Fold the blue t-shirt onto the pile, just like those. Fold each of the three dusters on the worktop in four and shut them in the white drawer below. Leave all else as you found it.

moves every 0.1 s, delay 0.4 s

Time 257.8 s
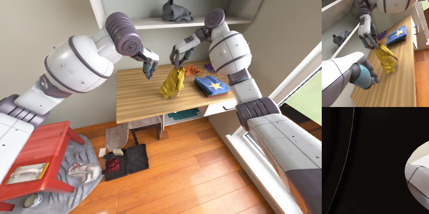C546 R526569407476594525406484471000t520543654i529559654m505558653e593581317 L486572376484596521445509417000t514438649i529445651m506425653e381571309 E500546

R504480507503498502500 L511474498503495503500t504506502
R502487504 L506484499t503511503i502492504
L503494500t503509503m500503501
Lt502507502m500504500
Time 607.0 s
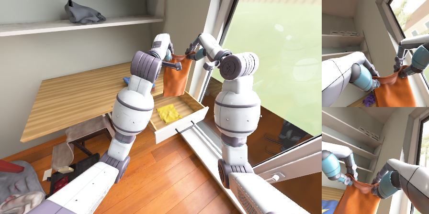C546 R537550392460560570497423564000t521547653i530564655m506561654e580634278 L512550391535559573503577436000t522455654i532438655m505443653e447632288 E500546

hold
hold
hold
hold
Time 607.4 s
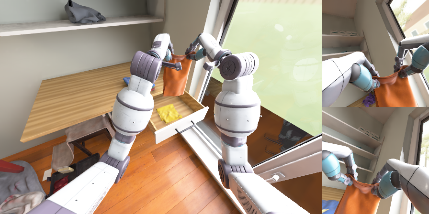C546 R537550392460560570497423564000t521547653i530564655m506561654e580634278 L512550391535559573503577436000t522455654i532438655m505443653e447632288 E500546

hold
hold
hold
hold
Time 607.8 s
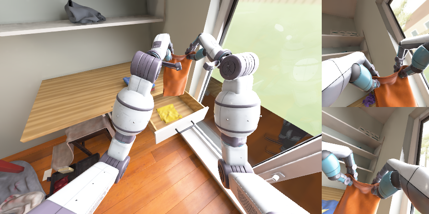C546 R537550392460560570497423564000t521547653i530564655m506561654e580634278 L512550391535559573503577436000t522455654i532438655m505443653e447632288 E500546

hold
hold
hold
hold
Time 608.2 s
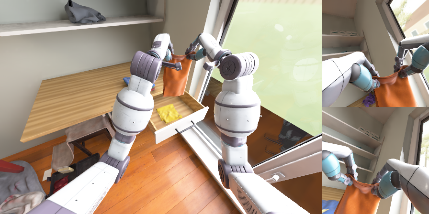C546 R537550392460560570497423564000t521547653i530564655m506561654e580634278 L512550391535559573503577436000t522455654i532438655m505443653e447632288 E500546

hold
hold
hold
hold
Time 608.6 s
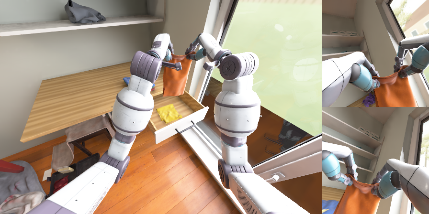C546 R537550392460560570497423564000t521547653i530564655m506561654e580634278 L512550391535559573503577436000t522455654i532438655m505443653e447632288 E500546

R501502500500499500500 L501502498500499500500e497500500
R501505499499497500500 L501505496499497500500e495501499
R502508499499496500500 L502507495499496500500e494501499
R502508499499496500500 L502507494499496500500e494501499
R502509499499496500500 L502509494498496500500e495501498
R501509499498496500500 L502510494498496500500e496501498
R502510499498496500500 L503511494498496500500e496502497
R502511499498495500500 L503512494498495500500e495502498
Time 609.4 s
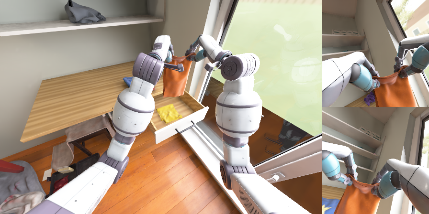C546 R538552392458560568495424565000t521547653i530564655m506561654e583634277 L513552390532560573505576435000t522455654i532438655m505443653e445633288 E500546

R502512499498495500500 L503512494499495500500e491499500
R502514499498495500500 L503513494498495500500e486497503
R502515499499494500500 L503514494498495500500e484496504
R502515499499494500500 L503514493498494499500e485495505
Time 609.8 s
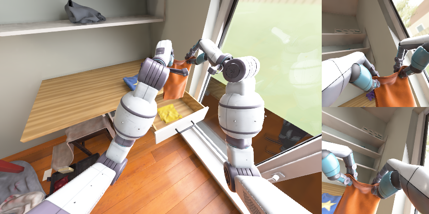C546 R538556391454562564491425566000t521547653i530564655m506561654e586635275 L513556387528562573509575434000t522455654i532438655m505443653e443633287 E500546

R503516499498494500500 L504516493498494500500e485494505
R502516499498494500500 L504516494498494500500e486493506
R502518499498494499500 L504518494498494500500e487493507
R502520499498494499500 L503519494497494500500e489493507
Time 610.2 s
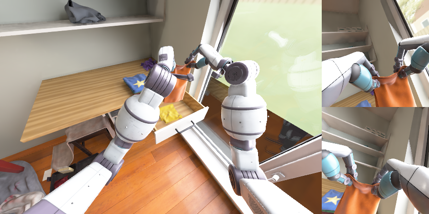C546 R538562390450563559486427567000t521547653i530564655m506561654e591635272 L514562385523563574514573433000t522455654i532438655m505443653e439633287 E500546

R502519498498494500500 L503519494497494500500e490492508
R502519498497494500500 L504519494497495499500e491492507
R502522498497495499500 L504521494497496499500e496499500
R503523498497497499500 L504523494497497499500e502506494
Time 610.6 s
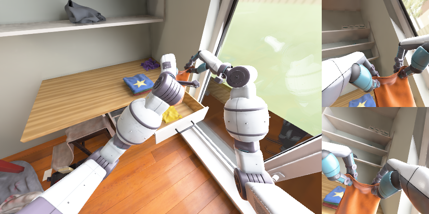C546 R539569390446565553479429567000t521547653i530564655m506561654e595635268 L515569382517564574521572433000t522455654i532438655m505443653e432630289 E500546

R503526497497497499500 L504525494496497499500e505510489
R502526497497497499500 L503526494496497499500e506511488
R502526497496497499500 L504526494497497499500e505510487
R502528497496498498500 L504529495497497499500e504511487
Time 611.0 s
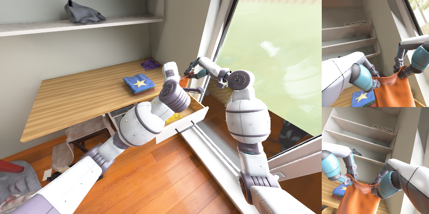C546 R540577389442567546473431568000t521547653i530564655m506561654e599635265 L516577379512567573527569433000t522455654i532438655m505443653e429628291 E500546

R502526498497497498500 L503527496497497499500
R501527499497497498500 L501526498497497499500
R499525503497498499500 L499525501497498499500
R496525506497499499500 L497525506497499499500e495505492
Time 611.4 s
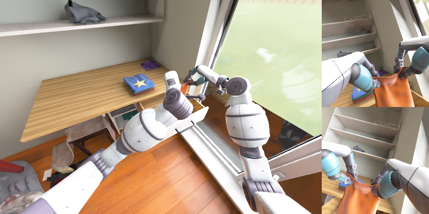C546 R541588387441570540470435570000t521547653i530564655m506561654e601637260 L518588377511570570531565431000t522455654i532438655m505443653e431633286 E500546

R493524512498500499500 L493524512498500499500e491502494
R490523517498500499500 L490523517498500499500e489501496
R488522521498500498500 L488523520498500498500e489500497
R487522522498500498500 L487523522498500499500e490500497
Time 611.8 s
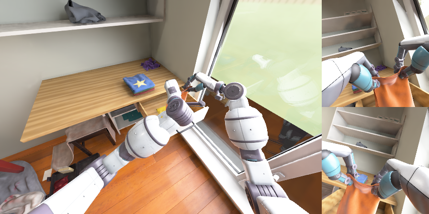C546 R541599387442573535466439571000t521547653i530564655m506561654e602638257 L518599376509573568534562429000t522455654i532438655m505443653e432637281 E500546

R488522521498501499500 L488521521498500499500e496504492
R489521519 L489521519498500499500e498505492
R490520517499500499500 L490520518
R490519517499500499500 L489519518499500499500
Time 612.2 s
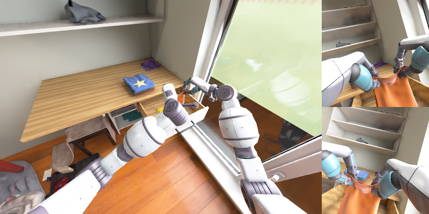C546 R538609393442575532465441573000t521547653i530564655m506561654e598638260 L515609382510575565535559427000t522455654i532438655m505443653e428637279 E500546

R490518518499501499500 L490518517
R490518518499501499500 L490518517499500499500
R490517517499500499500 L490517517499500499500
R490516516499500499500 L490516517e493496502
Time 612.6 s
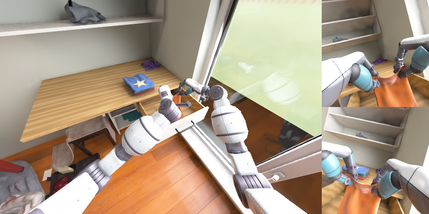C546 R533618401443576531464444574000t521547653i530564655m506561654e593638265 L510618391511577563536557426000t522455654i532438655m505443653e426638277 E500546

R491516516499500499500 L490515516499501499500
R491515516499501499500 L491514516
R491514515499501499500 L492514515499500499500
R491513515499500499500 L492513514499500500500
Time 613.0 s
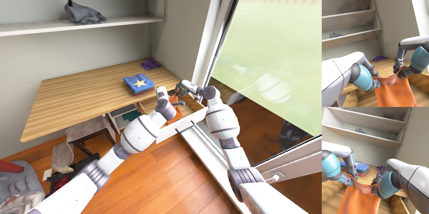C546 R529625409444578529464445575000t521547653i530564655m506561654e589637270 L506625398512578562537555425000t522455654i532438655m505443653e425638276 E500546

R492512514499500499500 L492512513499500500500
R493511513 L492512513499500499500
R493511512499501500500 L493511512499500499500
R494509511 L494509511e497497505
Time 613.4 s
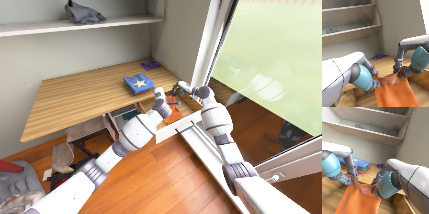C546 R525632416445579528463447576000t521547653i530564655m506561654e585635275 L503632405513578561537553424000t522455654i532438655m505443653e423637277 E500546

R496504507500500499500 L496505507
R499502502500500499500
R500500500
hold
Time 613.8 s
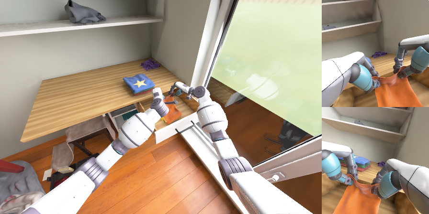C546 R522637421445579527463448577000t521547653i530564655m506561654e581634279 L500637410513579560537552423000t522455654i532438655m505443653e422636278 E500546

hold
R500500500
hold
hold
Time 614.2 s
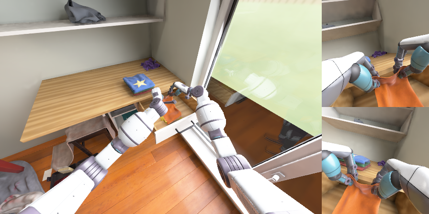C546 R521638423446580527463449577000t521547653i530564655m506561654e580633281 L499638412513579560537552423000t522455654i532438655m505443653e421636279 E500546

hold
hold
hold
hold
hold
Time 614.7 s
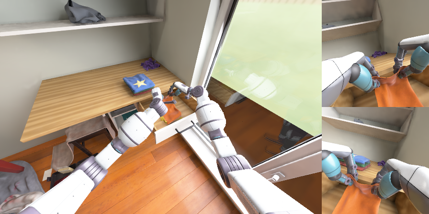C546 R521638423446580527463449577000t521547653i530564655m506561654e580633281 L499638412513579560537552423000t522455654i532438655m505443653e421636279 E500546

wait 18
R500498501 L500498501
R499496501 L499496501
R499494502501500501500 L499494502
R498493502 L498494502
R498493503 L498493503
R498492504501500500500 L498493503501500500500
R498493504 L498493504501499501500
R498493504501499500500 L498494503
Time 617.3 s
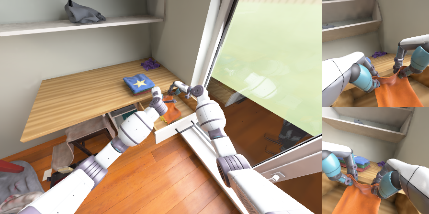C546 R521636424445579527463448577000t521547653i530564655m506561654e580633281 L498636413513579560537552423000t522455654i532438655m505443653e421635280 E500546

R498494504501499501500 L499494503501499500500
R498494504501499501500 L498495503501499500500
R498495504 L498495504
R498495504 L499495503
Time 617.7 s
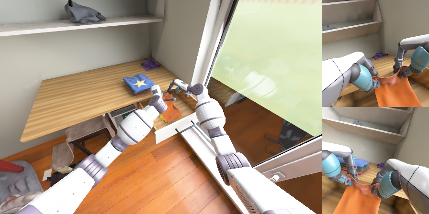C546 R520633425445579528463447576000t521547653i530564655m506561654e579632283 L497633414512579561537553424000t522455654i532438655m505443653e422634281 E500546

hold
L500499500
hold
hold
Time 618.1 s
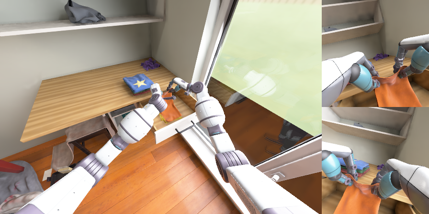C546 R519631427444578528463446575000t521547653i530564655m506561654e578630285 L497631416511578561538554425000t522455654i532438655m505443653e422634282 E500546

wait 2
R501503499500499500500 L501503499
R502507497499499499500 L502507497499499500500
R503509496498500499500 L503509496e500501498
R502509495498500499500 L503509495498500499500
R503510495498500499500 L502510495498500499500
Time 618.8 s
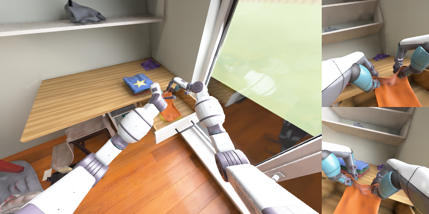C546 R519630427444578528463446575000t521547653i530564655m506561654e578630285 L497631416511578561538554425000t522455654i532438655m505443653e422634282 E500546

R503511494498500499500 L503511494498500499500
R504510494497499499500 L504510494497500499500
R504510493497499498500 L504509493497500498500
R504509493496500498500 L504509493496500498500
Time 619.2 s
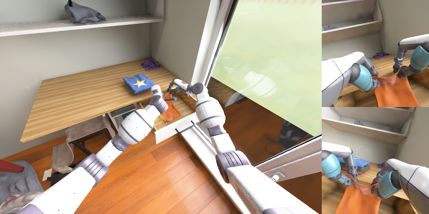C546 R520634425445579526461448576000t521547653i530564655m506561654e579630284 L498634414512579560539552424000t522455654i532438655m505443653e422634282 E500546

R504509492495500498500 L505510492496500498500
R505508492495500497500 L505508492495500497500
R506509491495500497500 L505509491495500497500
R505509491495500497500 L505508490495500497500
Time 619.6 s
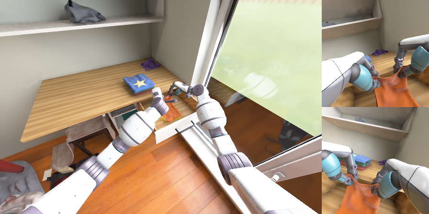C546 R522639422446581523460452578000t521547653i530564655m506561654e581631283 L499639411513581557540548422000t522455654i532438655m505443653e423636280 E500546

R505508490495500497500 L506509490495500498500e502502498
R505507490495499497500 L506508490494500498500e502501499
R506508490495499497500 L506507490494499497500e503502499
R507507490494499497500 L506507489494499497500e505503497
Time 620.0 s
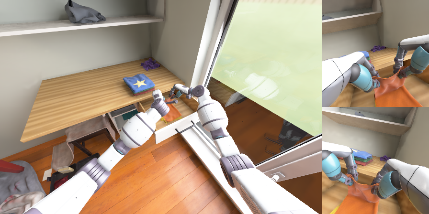C546 R524643419449585517459459581000t521547653i530564655m506561654e583632281 L501643407516584551541541419000t522455654i532438655m505443653e425637278 E500546

R507508489494499497500 L506507489495499497500
R506506490495499498500 L507506489495500497500
R505508490495499498500 L506507489495500498500
R505507491495499497500 L506508490495499498500e500500500
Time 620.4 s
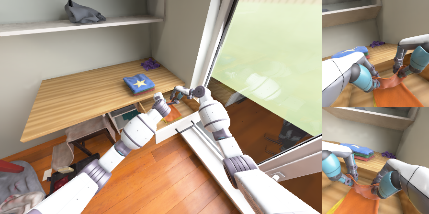C546 R526646414453588511456467584000t521547653i530564655m506561654e586631280 L504646403519587545544533416000t522455654i532438655m505443653e426638277 E500546

R505508491495499497500 L506509491495499498500e496497503
R505509491496500498500e502502496 L505509492496500498500e494496504
R505510491496500498500e501503495 L505510491496500498500e494498502
R505510491496500498500 L505510491496500498500e497500500
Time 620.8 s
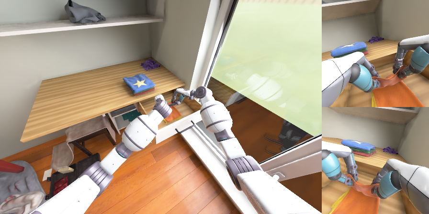C546 R529649410456590503455474585000t521547653i530564655m506561654e589631279 L506649398522590539545526414000t522455654i532438655m505443653e428640275 E500546

R505509492497500498500 L505509492496500498500
R504510493497500498500 L504510492497500498500
R504510493497500498500 L504510493497500498500
R504509494497500499500 L504509494497500499500
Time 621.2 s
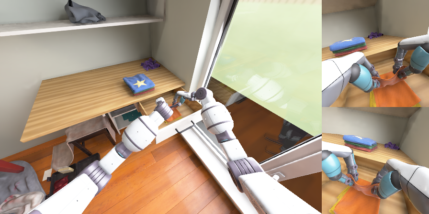C546 R531653406459591498454481587000t521548653i530564655m506561654e590632277 L509653394525591534546519413000t522455654i532438655m505443653e426639276 E500546

R504509494498500499500 L503508495498500499500
R503509495498500499500 L503508495498500499500
R502508495498500499500 L502508495498500499500
hold
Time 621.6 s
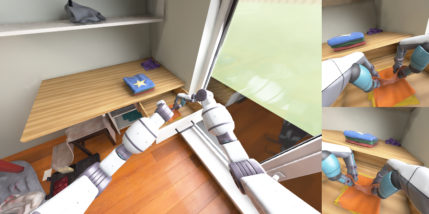C546 R533657402461592494453486587000t521548653i530564655m506561654e592632276 L511657391527592529547514413000t522455654i532438655m505443653e427640274 E500546

R501501499 L500502499
hold
hold
hold
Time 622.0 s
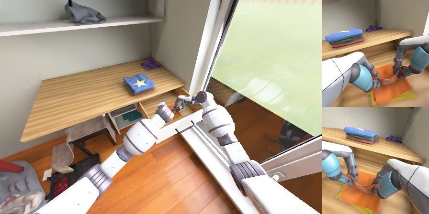C546 R534660400462592491453489588000t521548653i530564655m506561654e592633274 L512660388528592527547511412000t522455654i532438655m505443653e428641272 E500546

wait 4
R500501500 L501500499m501506497
Rt503522491i499485494m500498498 Lt502477491i497513495m501499499
R500501499500500499500t501501497i500505499m500513500 L501501499499501500500t500497497i498494500m500484502
Rt500483500i499521500m500523501 L500501499t499515500i499480501m500476503
R501501499t500479501i499522500m500520501 L500501499t500520500i499477500m500474502
R501501499499500500500t500481501i499518499m500515501 L501501498m500483500
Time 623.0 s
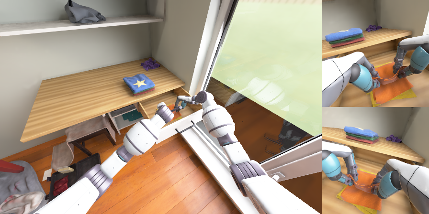C546 R534661400462592491453489588000t521548653i530564655m506561654e593633274 L512660388528592527547511412000t522455654i532438655m505443653e428641272 E500546

R501501498t500492500i500508499 L502500498499500499500t500507500i500491499
R501500497498500499500t500498500i500503500 L502500497
R501500497 L501500497498500499500
R502499497498501499500 L501501497498500499500
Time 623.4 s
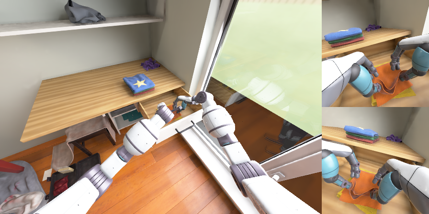C546 R535661400463592491453489588031t521532653i530584655m506583654e593633274 L512661388528592526546511412032t521469653i530417656m506416655e428641272 E500546

R502500496498501499500 L502500497498500499500
R502501496498500499500 L502500496497501499500e498499502
R502501495497500499500 L502500496497501498500e498498502
R503501496497500498500 L502500496
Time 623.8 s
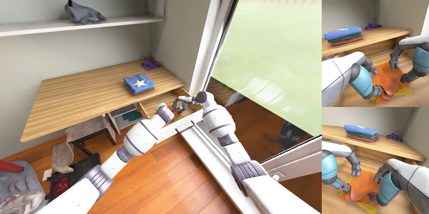C546 R535661398464593489453492588041t522527653i530589655m506588655e593633274 L513661386530593524546508412041t521473653i530412655m506412654e428642272 E500546

R503500496497500498500 L503501495498500499500
R502501495 L503501495497500499500
R502500495498501499500 L502500496497500498500
R503501496497501499500 L502500496497501498500
